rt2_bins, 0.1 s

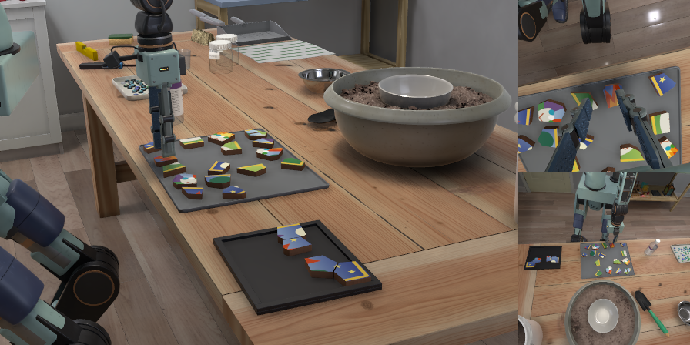R 312 170 56, 0 -1 -100, -29 96 -1, 44. Base. Camera 359 -1178 510, 9 93 -37, 99 -11 -3

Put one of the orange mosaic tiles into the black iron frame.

0 126 132 126 128 128 130 174 128 128 128
